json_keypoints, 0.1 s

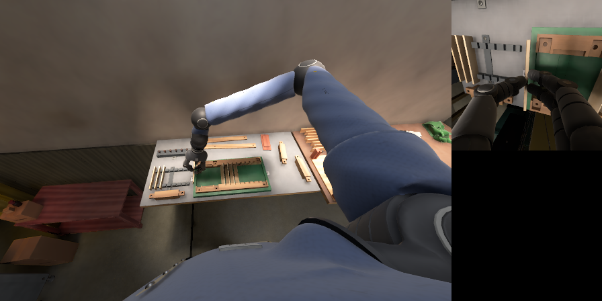R 630 31 93, 4 24 -97, -17 -95 -25, 0, tips 0 -12 176, 15 10 178, -15 11 177. Base. Head -15 50. Camera 133 -25 836, 61 -16 -78, -26 -97 0
{"arm": {"points": [624.8, 1.4, 209.5, 631.7, 40.2, 95.7, 628.4, 21.1, 90.8], "thumb": [0.0, -12.1, 175.7], "index": [15.2, 10.2, 177.7], "middle": [-15.2, 10.6, 177.2]}, "base": [0.0, 0.0, 0.000], "head": [-0.264, 0.881]}

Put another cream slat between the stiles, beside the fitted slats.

{"arm": {"points": [612.5, -59.6, 206.8, 619.6, -13.6, 95.7, 616.3, -32.4, 89.6], "thumb": [0.0, 10.2, 164.1], "index": [15.2, -8.1, 169.2], "middle": [-15.2, -6.5, 169.6]}}
